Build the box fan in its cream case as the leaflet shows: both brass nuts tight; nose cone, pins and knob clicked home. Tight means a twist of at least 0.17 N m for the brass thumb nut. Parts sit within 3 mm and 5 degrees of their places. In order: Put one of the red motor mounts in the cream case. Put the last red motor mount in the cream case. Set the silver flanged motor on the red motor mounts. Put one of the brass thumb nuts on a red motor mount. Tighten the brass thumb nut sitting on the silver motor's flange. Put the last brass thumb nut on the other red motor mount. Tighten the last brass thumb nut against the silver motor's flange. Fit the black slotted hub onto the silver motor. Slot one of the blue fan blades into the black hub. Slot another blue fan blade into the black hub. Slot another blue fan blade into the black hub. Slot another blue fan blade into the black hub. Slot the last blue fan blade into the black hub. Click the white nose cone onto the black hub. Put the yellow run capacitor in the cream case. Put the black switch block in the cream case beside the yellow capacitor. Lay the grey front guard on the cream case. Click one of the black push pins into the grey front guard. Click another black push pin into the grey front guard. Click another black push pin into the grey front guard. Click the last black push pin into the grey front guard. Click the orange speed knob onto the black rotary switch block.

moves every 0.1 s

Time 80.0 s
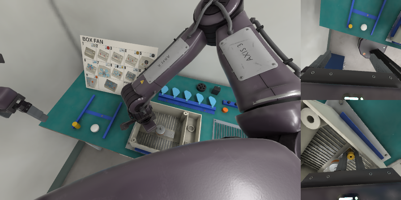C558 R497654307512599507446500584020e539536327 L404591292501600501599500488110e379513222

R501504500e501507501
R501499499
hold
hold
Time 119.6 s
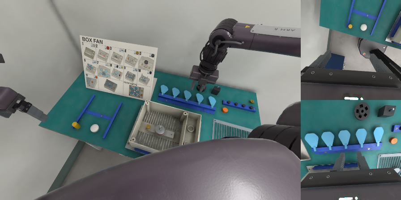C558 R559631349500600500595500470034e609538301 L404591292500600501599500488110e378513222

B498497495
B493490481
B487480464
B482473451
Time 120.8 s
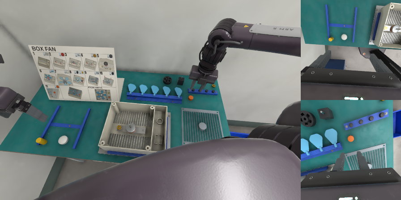C558 R559631349500600500595500470034e610538301 L404591292501600500599499489110e380513222

hold
hold
hold
hold
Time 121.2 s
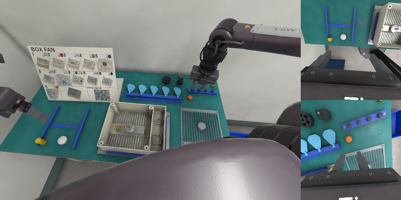C558 R558632349499600500595500470034e608538301 L404590292500600501599500488110e378513222

hold
R509498505500492500500
R521498513500482500500
R532499521500473500500
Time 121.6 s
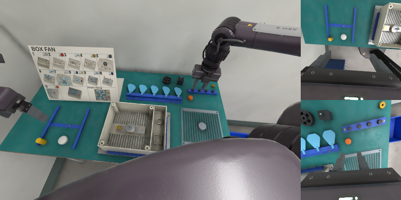C558 R563631352500600500599500483034e610538300 L404591292501600501599500488110e378513222

R539499526500466500500
R543499528501463500500
R542499529501462500500
R541502528501462499500e492505511
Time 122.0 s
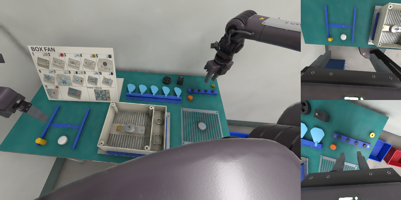C558 R581631365499600500593501537034e609538300 L404591292500600501599500488110e378513222

R540507527501464499500
R535518522500469500500e487509516
R528527519500474500500e485515518
R518535512501482499500e485519516
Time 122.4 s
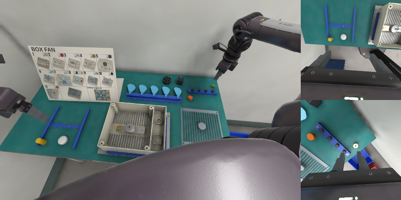C558 R597639376499600499566501575034e604543307 L404591292500600501599500488110e378513222

R510536506501490499500e488521512
R504530501501496500500
R500521499
R499511499
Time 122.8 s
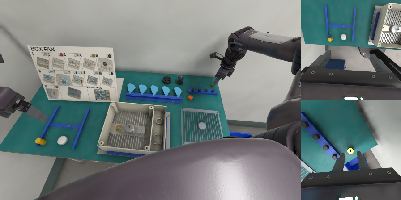C558 R600652377500600500558500581034e601549310 L404590291500600501599500488110e378513221

R499505499
R499502499
hold
hold
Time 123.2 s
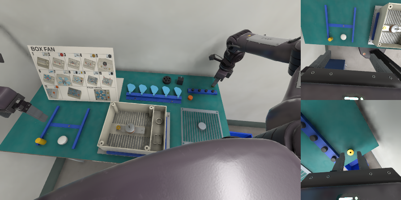C558 R599654378500600500559500581034e600550310 L404590292500600501599500488110e378513222

hold
hold
hold
R500498498
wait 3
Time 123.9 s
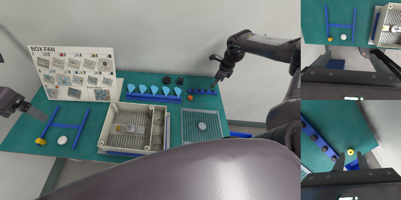C558 R600654377500600500559500581034e600550310 L404590292500600501599500488110e378513222

R499506498500499500500
R499513497
R499513498
R499510498
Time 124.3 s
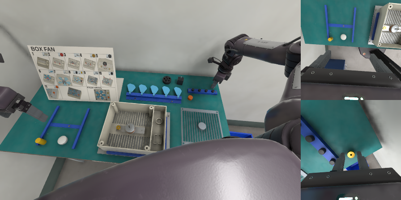C558 R599659377500600500558500582034e599552311 L404590292500600501599500488110e378513222

R499506499
R500503499
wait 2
R499498498500500500474
hold
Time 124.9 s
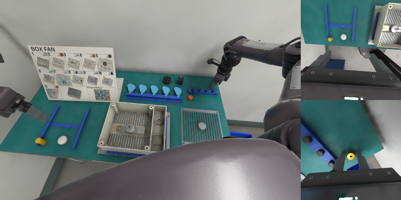C558 R599661377500600500558500582034e599553311 L404590292500600501599500488110e378513222

hold
R500499499
hold
hold
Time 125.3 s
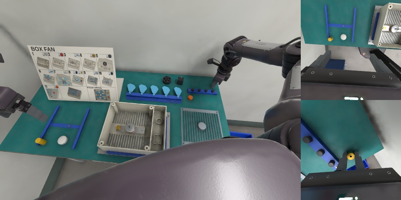C558 R599661377500600500558500582019e599553312 L404590292500600501599500488110e378513222

R499497499
R499487499
R500474498
R499460497
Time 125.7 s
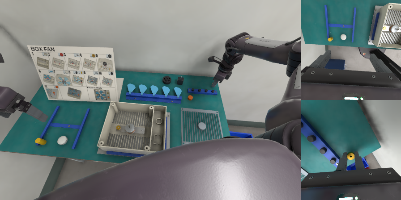C558 R599655377500600500558500582019e600551310 L404590291500600500599500488110e378513221

R496451496500499500500
R487451491499496500500
R478456484499493500500
R469468478500491499500
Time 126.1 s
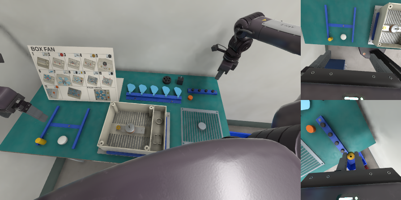C558 R594635374500600500553500585019e607544304 L404590292500600501599500488110e378513222

R462480472500488500500
R457490470499486500500
R456497469499486500500e501496498
R455499469499486500500
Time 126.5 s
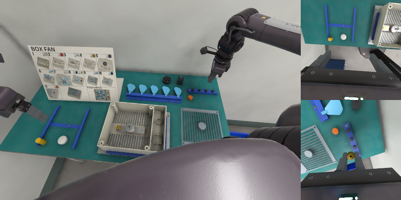C558 R576630361501600500535500594019e610542299 L404590292500600501599500488110e378513222

R455499469500487501500
R456500469500487501500
R456500469499486501500
R456499469499486500500
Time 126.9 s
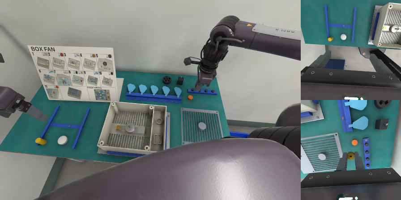C558 R557630348500600500515500599019e609542301 L404590292500600501599500488110e378513222

R456499469500486500500
R456500469500486500500e481492519
R457499470500486501500
R457499470500486501500
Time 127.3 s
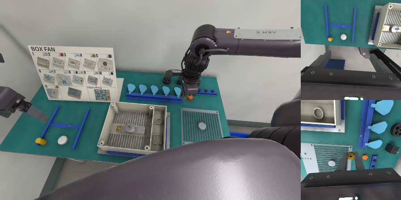C558 R537630335500600500493500600019e602539308 L404590292500600501599500488110e378513222

R457500469499486500500e466489525
R456499469500486500500e461484525
R456499470500486501500e459487522
R457499469499487501500
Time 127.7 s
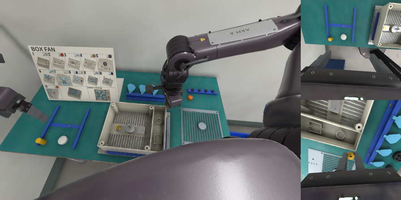C558 R517630322500600500471500596019e586534319 L404591292500600501599500488110e379513222

R458499469500487500500
R458500470500486500500
R458501471500486501500
R462509473500488501500
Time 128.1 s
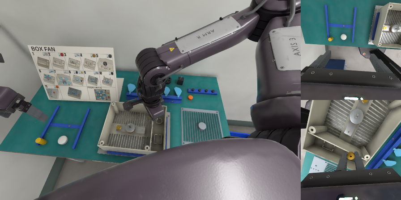C558 R501630310501600500454500589019e564533326 L404590292500600501599500488110e379513222

R469518478500490500500
R482529487500494500500
R495536495500498501500
R502532499
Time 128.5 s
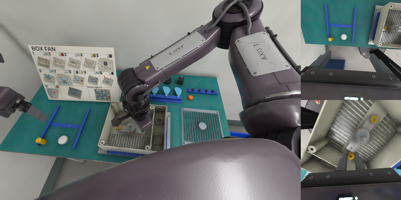C558 R489642303501600500443501582019e550541329 L404590292501600501599499488110e379513222

R503524500
R502514500
R501507499
hold
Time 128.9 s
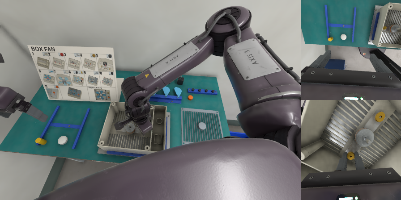C558 R489650303500600500443500582019e549546329 L404590292501600501599500488110e379513222

hold
hold
hold
hold
R501500500
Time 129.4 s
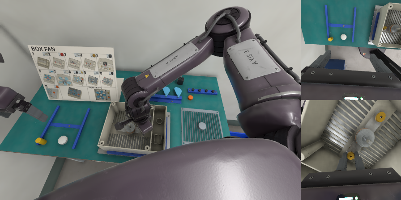C558 R490650303500600500443500582019e549546329 L404590292501600501599500488110e379513222

R502500500
R502500500
hold
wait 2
R501500500
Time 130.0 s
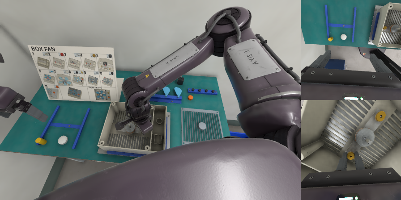C558 R490650303500600500443500582019e549546329 L404590292501600501599500488110e379513222

R502501501
R502503501500501500500
R502504500
R501504499
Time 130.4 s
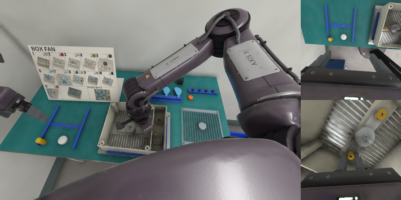C558 R490652303500600500444500583019e549547329 L404590292501600501599500488110e379513222

R501505499
R501505499
R501505500
R501505500
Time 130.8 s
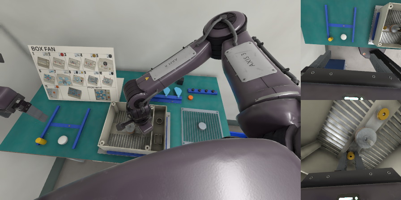C558 R490654303500600500444500583019e549548329 L404590292501600501599500488110e379513222

R501499499
hold
hold
hold
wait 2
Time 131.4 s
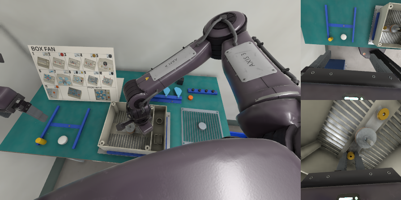C558 R490654303500600500444500583019e548548329 L404590292501600501599500488110e379513222

R501499500500504500500
R501499500500522500500
R501499500500542500500
R501499500500551500500
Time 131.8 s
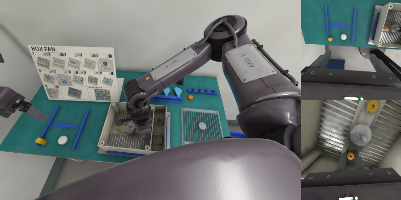C558 R490654303500600500465500594019e550551329 L404590292501600501599500488110e379513222

R501499500500553500500
R501499500500553500500
R501499500500553500500e504509499
R501499500500553500500
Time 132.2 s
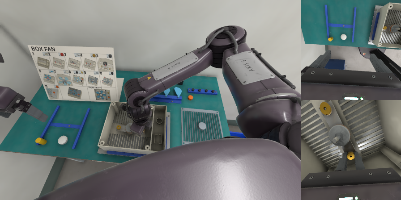C558 R490654303500600500553500585019e553556328 L404590292501600501599500488110e379513222

R501499500500553500500e501501500
R501499499500553500500e498498500
R501500499500552500500
R501499499500552500500e499499500
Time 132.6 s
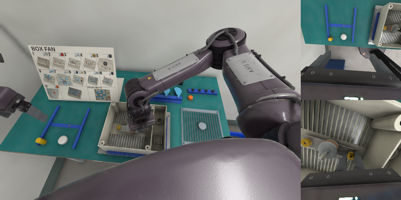C558 R490654303500600500598500520019e554558328 L404590292501600501599500488110e379513222

R502499500500553500500
R502499499500553499500e498500500
R502499499500553499500e496498500
R502499499500552500500
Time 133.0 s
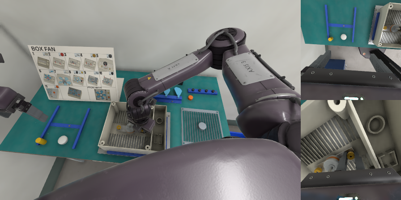C558 R490654303500600500582500442019e553557328 L404590292501600501599499488110e379513222

R502499499500552500500e499499500
R502499499500553500500e496496500
R501500499500553500500e496497500
R501499499500553500500e498499500
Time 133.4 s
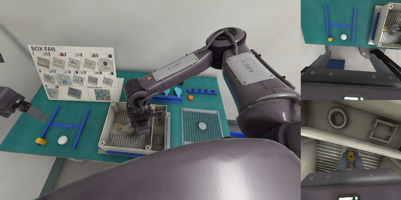C558 R490654303500600500514500401019e553557328 L404590292501600501599500488110e379513222

R501499499500553500500
R501499499500553500500e500501500
R501499499500552500500e499496501
R501499499500551500500
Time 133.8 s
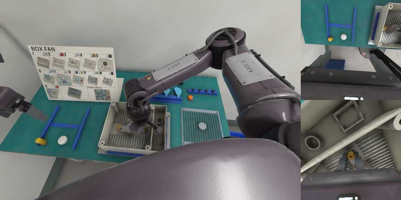C558 R490654303500600500438500421019e553557328 L404590292501600501599500488110e379513222

R501500499500546500510e503508499
R501500499500529500509
R501499499500513500500
hold
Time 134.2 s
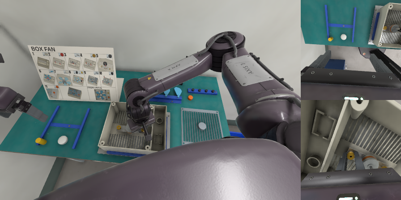C558 R490654303500600500409500458019e554560328 L404590292501600501599500488110e379513222

hold
hold
hold
hold
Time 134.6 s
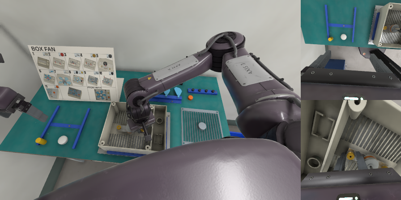C558 R490654303500600500409500459028e554560328 L404590292501600501599500488110e379513222

hold
R501500499500476500500
R501500499500452500500
R501500499500444500500e495487502
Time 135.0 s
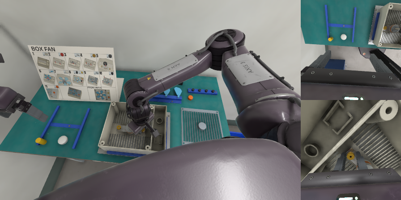C558 R490654303500600500438500422028e553558328 L404590292501600501599500488110e379513222

R501499499500443501500
R502499500500443500500
R502499500500444500500e493487500
R501500500500444500500
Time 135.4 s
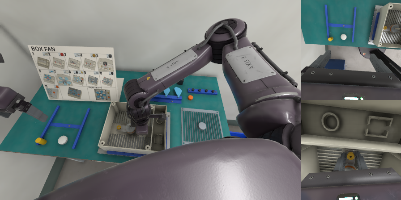C558 R490654303500600500520500402028e551552329 L404590292501600501599500488110e379513222

R501500500500444500500e491485501
R501499499500444500500
R501499499500443500500
R501499499500443500500e492486499
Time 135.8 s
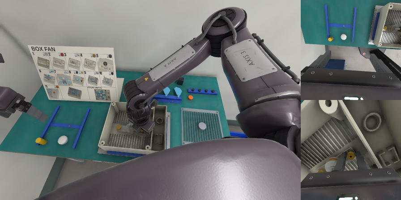C558 R490654303501600500588500452028e547546329 L404590292501600501599500488110e379513222

R501499499500443501500e491484498
R501499500500444501500
R501499500500444500500e489484497
R501500500500444500500e492490498
